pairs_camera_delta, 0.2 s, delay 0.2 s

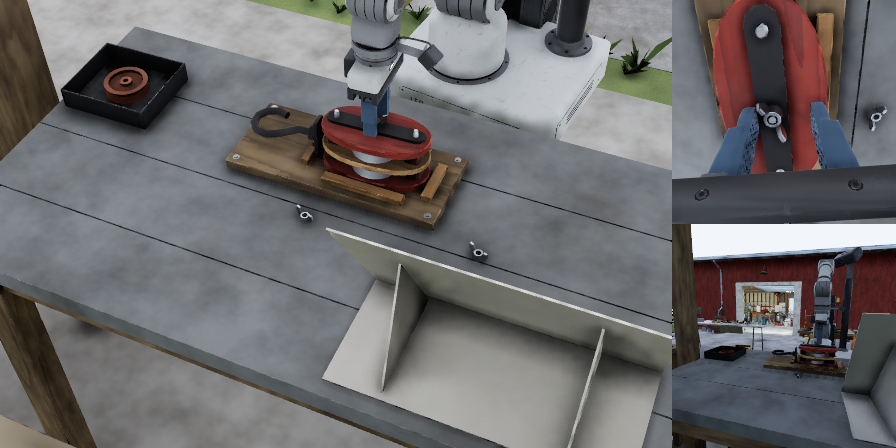R 62 -163 1478, 3 68 73, -39 69 -62, 40. Base. Camera 1932, -4 -68 -73

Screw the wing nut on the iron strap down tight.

position x=+0 y=+0 z=+15 rotation rx=-0.1 ry=+0.1 rz=+0.0 grip=-1 | base forward=+0 left=+0 turn_left=+0.0
